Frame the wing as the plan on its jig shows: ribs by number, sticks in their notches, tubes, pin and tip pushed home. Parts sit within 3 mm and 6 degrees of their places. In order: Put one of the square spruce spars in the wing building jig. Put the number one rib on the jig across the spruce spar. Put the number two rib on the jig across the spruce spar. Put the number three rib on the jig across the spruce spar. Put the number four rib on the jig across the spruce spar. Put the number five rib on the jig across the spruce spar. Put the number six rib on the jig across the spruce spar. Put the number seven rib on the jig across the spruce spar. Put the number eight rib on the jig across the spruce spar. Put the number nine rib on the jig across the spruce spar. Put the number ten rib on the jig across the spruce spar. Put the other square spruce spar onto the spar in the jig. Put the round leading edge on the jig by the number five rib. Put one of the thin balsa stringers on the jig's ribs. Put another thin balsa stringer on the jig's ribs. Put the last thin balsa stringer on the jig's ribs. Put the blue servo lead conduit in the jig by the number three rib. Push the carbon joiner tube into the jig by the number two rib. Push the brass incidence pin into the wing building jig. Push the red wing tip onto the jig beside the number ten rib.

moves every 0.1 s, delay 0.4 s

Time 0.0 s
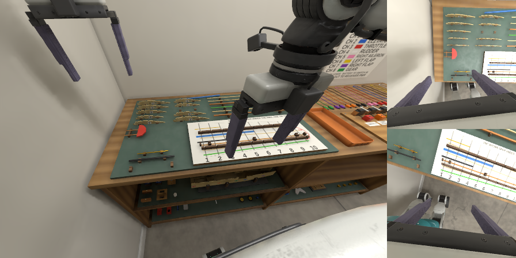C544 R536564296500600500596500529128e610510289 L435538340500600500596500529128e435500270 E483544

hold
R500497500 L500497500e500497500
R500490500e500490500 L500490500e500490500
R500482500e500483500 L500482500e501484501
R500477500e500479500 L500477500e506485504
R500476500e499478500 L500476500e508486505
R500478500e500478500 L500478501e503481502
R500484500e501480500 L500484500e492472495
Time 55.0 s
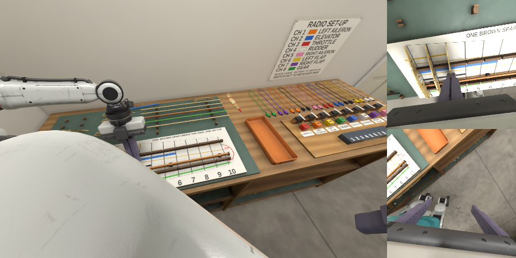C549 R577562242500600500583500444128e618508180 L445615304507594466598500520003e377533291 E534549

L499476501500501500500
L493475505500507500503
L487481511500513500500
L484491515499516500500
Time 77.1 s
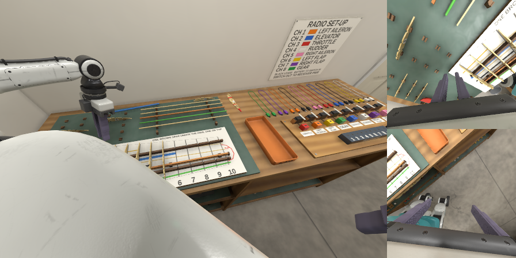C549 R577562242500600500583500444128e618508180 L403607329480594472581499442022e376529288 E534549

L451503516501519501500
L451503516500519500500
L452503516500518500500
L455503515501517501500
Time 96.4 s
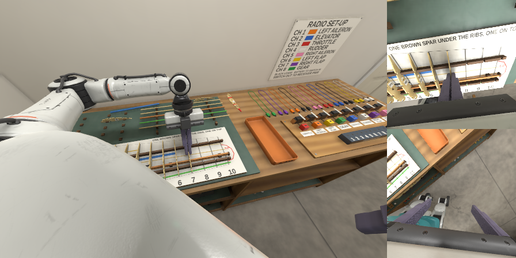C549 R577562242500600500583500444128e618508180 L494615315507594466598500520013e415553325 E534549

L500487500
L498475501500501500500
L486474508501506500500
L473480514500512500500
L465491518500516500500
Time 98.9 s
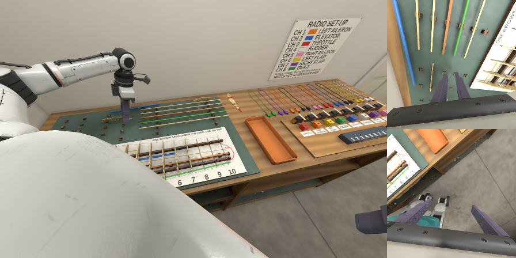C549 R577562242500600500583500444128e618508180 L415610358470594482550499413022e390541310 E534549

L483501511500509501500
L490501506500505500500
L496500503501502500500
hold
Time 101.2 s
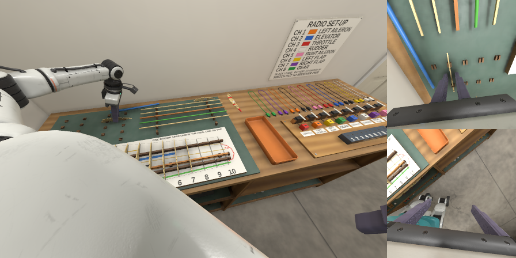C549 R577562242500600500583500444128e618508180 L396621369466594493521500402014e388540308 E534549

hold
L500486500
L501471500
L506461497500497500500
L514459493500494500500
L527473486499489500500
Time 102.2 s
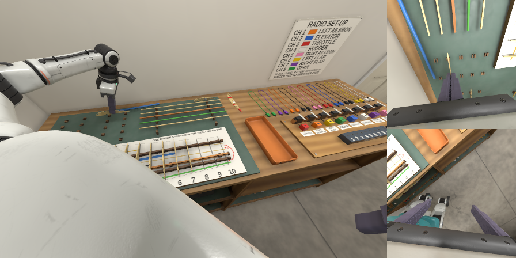C549 R577562242500600500583500444128e618508180 L399606368467594492525501403002e387538307 E534549

L545501478500481500500
L545501478500481499500
L545500478499481499500
L545500478499481499500
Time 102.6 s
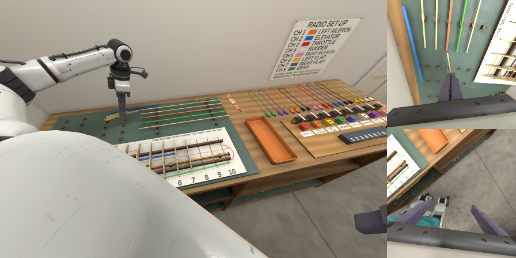C549 R577562242500600500583500444128e618508180 L417603359470594483549500413002e391540311 E534549

L545501478500481500500
L545500478500481500500
L546500479500481499500
L546500479500481499500e516503510
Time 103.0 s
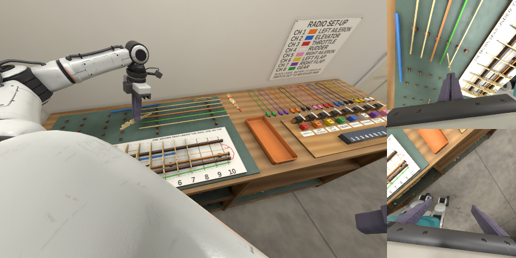C549 R577562242500600500583500444128e618508180 L437603349476594475572500430002e397542316 E534549

L546500479499481499500
L546500479499481499500
L545500479500481500500
L545500479500481500500
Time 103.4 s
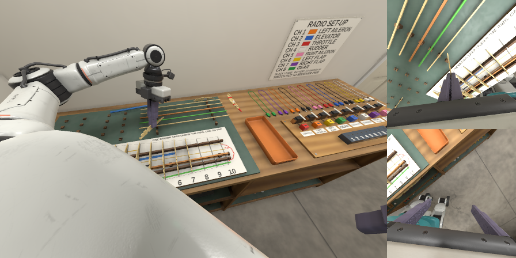C549 R577562242500600500583500444128e618508180 L457603339484594470589500454002e404546321 E534549

L546500480500481499500
L545500480500481499500
L543501480500482500500
L537507483500485500500
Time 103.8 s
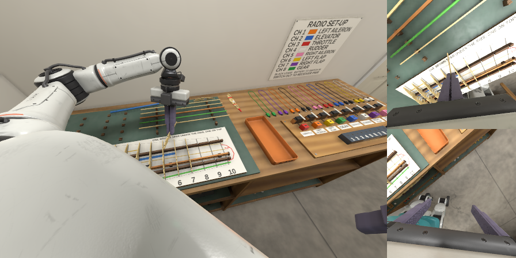C549 R577562242500600500583500444128e618508180 L478603330493594466598500481002e413548326 E534549

L529513488500488499500
L517518493500493499500
L506520498500497499500
L500514500
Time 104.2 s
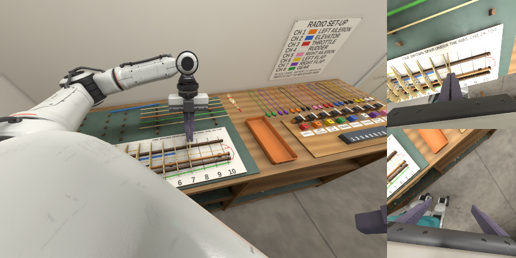C549 R577562242500600500583500444128e618508180 L498603320502594466600501509002e423552329 E534549

L499507501
hold
hold
hold
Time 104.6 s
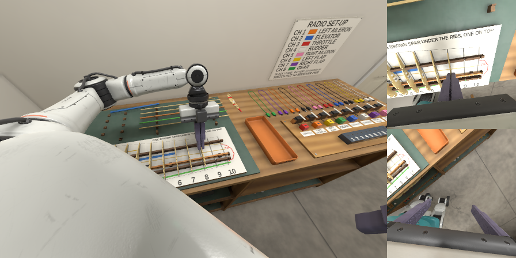C549 R577562242500600500583500444128e618508180 L506610317507594466598500520002e427556329 E534549

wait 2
L500501500
L500502500
L500503500
L500503500
L500502500
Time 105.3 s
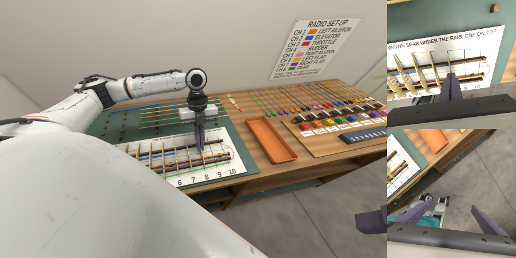C549 R577562242500600500583500444128e618508180 L506612317507594467598500520002e427556329 E534549

L500502500
L500503500
L500503500
L500502500
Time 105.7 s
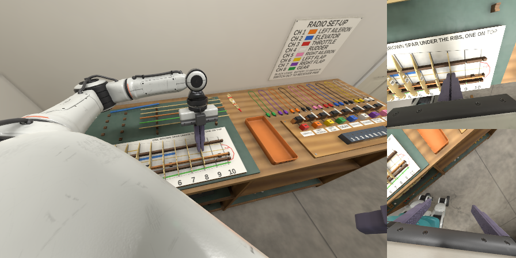C549 R577562242500600500583500444128e618508180 L506613317507594466598500520002e427557329 E534549

hold
hold
L500501500
L500502500500500500520e500497501
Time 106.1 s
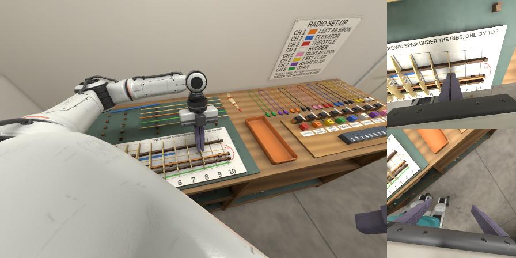C549 R577562242500600500583500444128e618508180 L506614317507594466598500520002e427557329 E534549

hold
hold
hold
hold
hold
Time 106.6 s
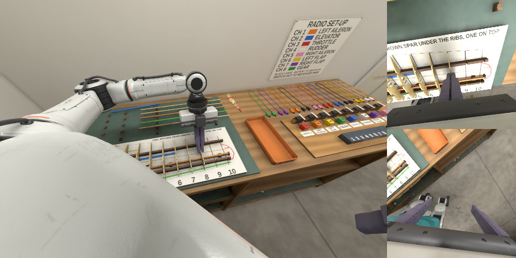C549 R577562242500600500583500444128e618508180 L506615317507594466598500520002e427557329 E534549

L500498500
L499487500
L496475500500501500500
L481474502500505500500
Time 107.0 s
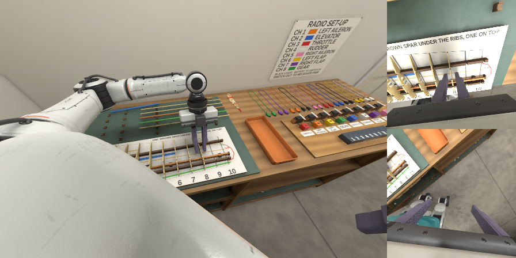C549 R577562242500600500583500444128e618508180 L506615317507594466598500520022e427556329 E534549

L464481504500510500500
L452490505500514500500
L447499505500516501500
L446503505499516501500
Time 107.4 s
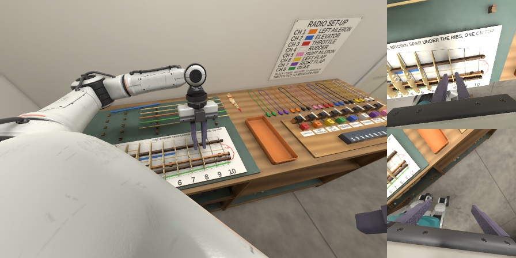C549 R577562242500600500583500444128e618508180 L504608317507594466598499519022e426554329 E534549

L446503506499515501500
L445503506500515501500
L446503506500516500500
L446502506500516500500
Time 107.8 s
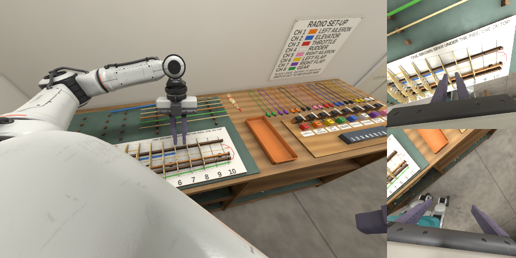C549 R577562242500600500583500444128e618508180 L483604319500594466600499498022e413550325 E534549

L446502506500516501500
L446503506500516501500
L446503506500516501500
L446502507500516501500
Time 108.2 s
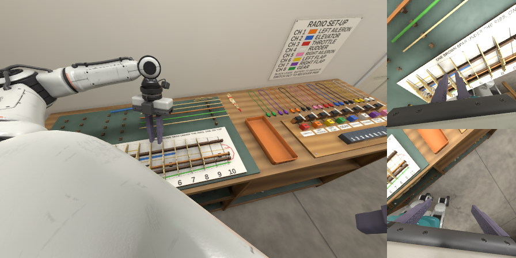C549 R577562242500600500583500444128e618508180 L459606322492594467597499474022e397544316 E534549

L447502507500516500500
L447503507500516500500
L446503506500516501500e486486474
L446502507501516501500e487486472
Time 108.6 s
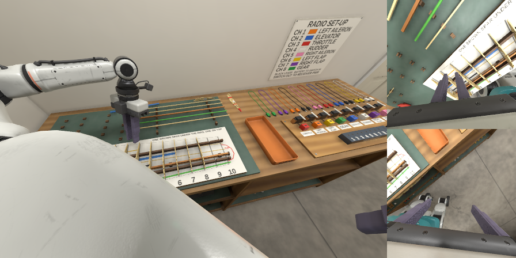C549 R577562242500600500583500444128e618508180 L435607325484594470588500452022e385536304 E534549

L447502507501515500500
L446502506500516501500
L447502507500516501500
L447503507500516500500
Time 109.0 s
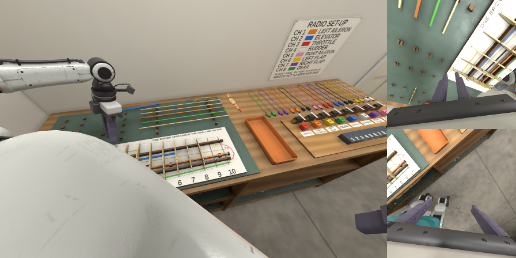C549 R577562242500600500583500444128e618508180 L411608328477594474574499432022e378529292 E534549

L447503508500516500500
L447502508500516501500
L447502507501516501500e497496485
L451502506501514500500
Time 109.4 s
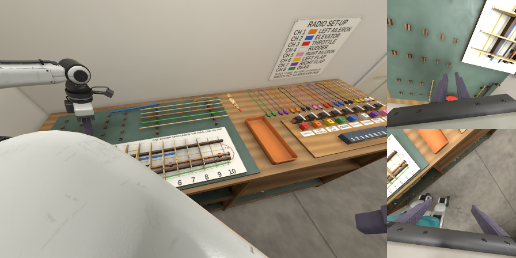C549 R577562242500600500583500444128e618508180 L387609331472594480556500417022e374522282 E534549

L457502506500513500500
L466502505500511501500
L476501504501508501500
L486500502
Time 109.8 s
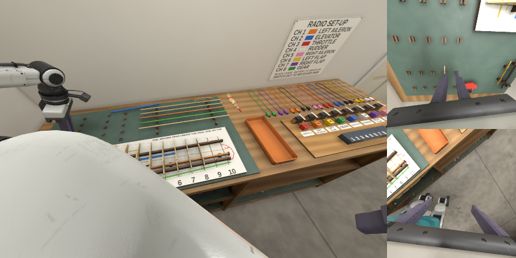C549 R577562242500600500583500444128e618508180 L363610334468594488535500406022e373518275 E534549

L494500500500501500500
hold
L500500501
hold
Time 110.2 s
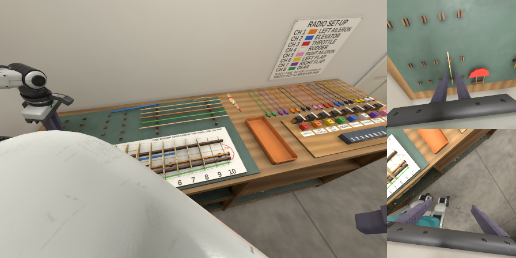C549 R577562242500600500583500444128e618508180 L350611336466594493521500402022e372518272 E534549

hold
hold
L500510500
L500520500
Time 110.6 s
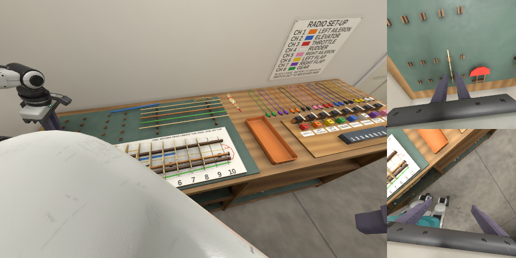C549 R577562242500600500583500444128e618508180 L349611336467594493521500402022e372518272 E534549

L500522501
L500519501
L500512500
hold
L500501500
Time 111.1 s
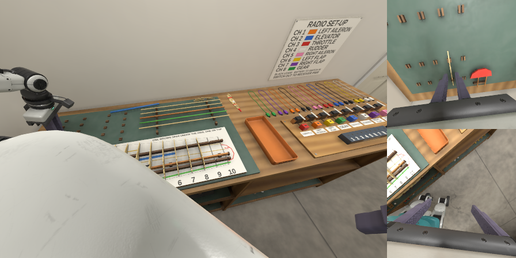C549 R577562242500600500583500444128e618508180 L349615336467594493521500402022e372519274 E534549

L500500500500500500478
hold
hold
hold
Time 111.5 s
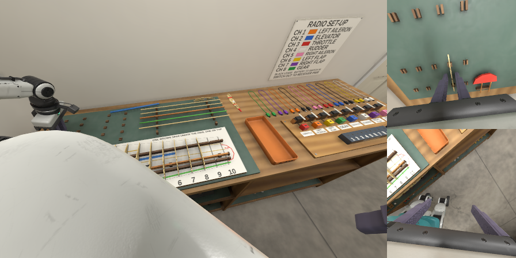C549 R577562242500600500583500444128e618508180 L349621336466594493521500402022e373520276 E534549

hold
hold
hold
hold
L500486500
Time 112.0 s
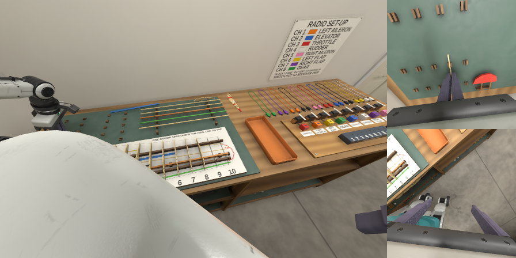C549 R577562242500600500583500444128e618508180 L349621336466594492521499402002e373520276 E534549

L501472500
L507461499500499500500e498494485
L516459498500496500500e499493487
L532473496500491500500e501494497
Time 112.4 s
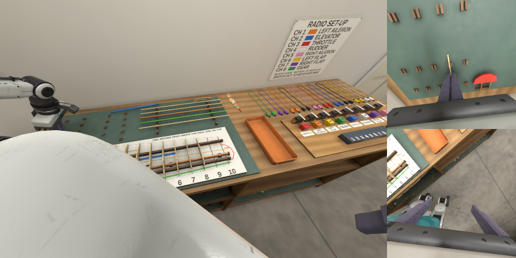C549 R577562242500600500583500444128e618508180 L349620336467594492521499402003e373520276 E534549

L547490494499487500500e502498507
L554498494499485500500e502504514
L555500494499485500500
L555501494500485499500
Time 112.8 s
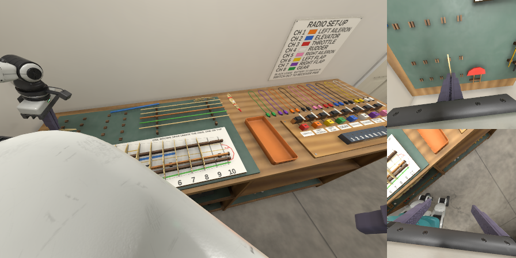C549 R577562242500600500583500444128e618508180 L354604336467594492525501403003e372517270 E534549

L555501494500485499500
L555501494499485499500
L555501494499485499500
L555500494500485500500
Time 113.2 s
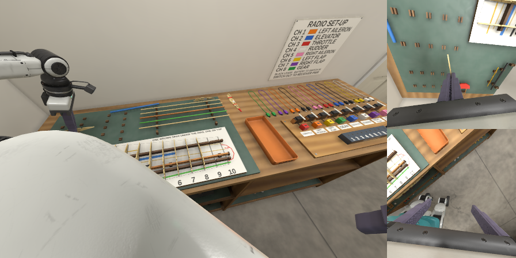C549 R577562242500600500583500444128e618508180 L378603333469594484546500411003e373517275 E534549

L554500494500485500500
L554500495500485499500
L555500495500485499500
L555500495500485500500
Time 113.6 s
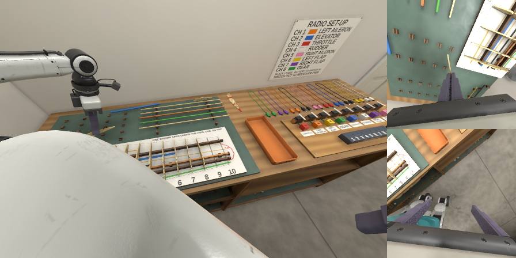C549 R577562242500600500583500444128e618508180 L402603330474594478564500424003e375522285 E534549

L555501494500485500500
L555501494500485499500
L555500495500485499500
L555500495500485499500e529518527
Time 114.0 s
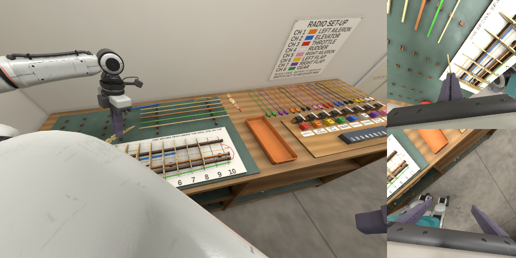C549 R577562242500600500583500444128e618508180 L426603328479594473580501440003e381531298 E534549

L555500495500485499500e531516525
L555500495500485499500e533516523
L554500495500485500500e536513522
L554500495500485500500
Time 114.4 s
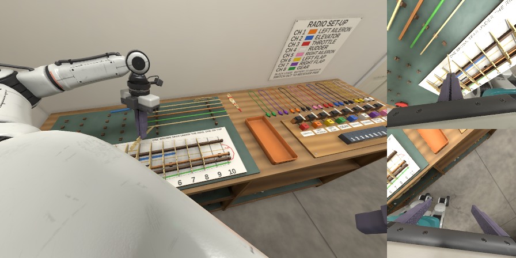C549 R577562242500600500583500444128e618508180 L451603325486594469591500459003e392542311 E534549

L555500495500485499500
L555501495500485499500
L555500496500485499500
L555500496501486499500
